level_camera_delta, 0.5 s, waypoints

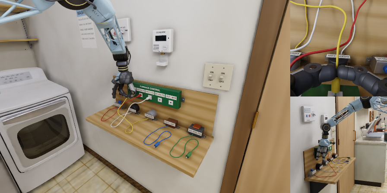R -130 363 888, 4 100 6, -80 0 60, 0, tips 0 -15 158, 30 95 176, 0 7 161, -30 95 176. Camera 504, -1 38 93, 100 4 0

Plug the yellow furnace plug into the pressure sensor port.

R504497506500501500500t500505497i500500500m500492495r500500500
